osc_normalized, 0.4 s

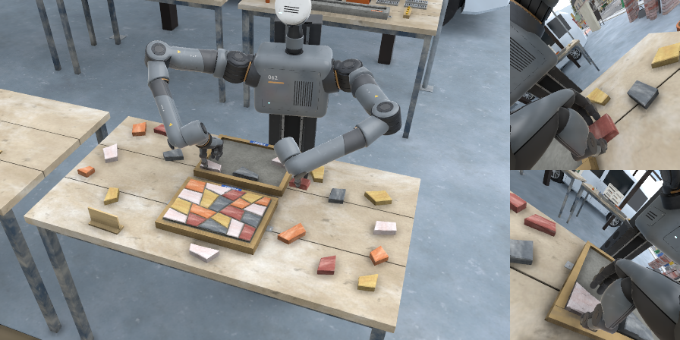R 312 -278 32, 1 0 -100, -94 35 -1, 45, tips 17 13 124, 26 75 125, 6 74 125, -14 43 57. L 397 74 51, 0 1 -100, 96 -28 0, 35, tips 17 -20 123, 26 -71 124, 6 -71 124, -13 -42 57. Base. Camera 1768 129 1190, -77 -12 -63, -16 99 0

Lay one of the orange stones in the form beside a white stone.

[0.070, -0.376, 0.031, 0.003, -0.004, 0.206, -0.18, -0.007, 0.007, 0.000, 0.000, 0.022, 0.000, 0.000, 0.028, 0.000, 0.001, -0.007, 0.045, -0.052, -0.110, 0.016, 0.007, 0.011, -0.435, 0.59, 0.000, 0.000, 0.000, 0.000, 0.000, 0.000, 0.000, 0.000, 0.000, 0.000, 0.000, 0.000, 0.000, 0.000, 0.000]
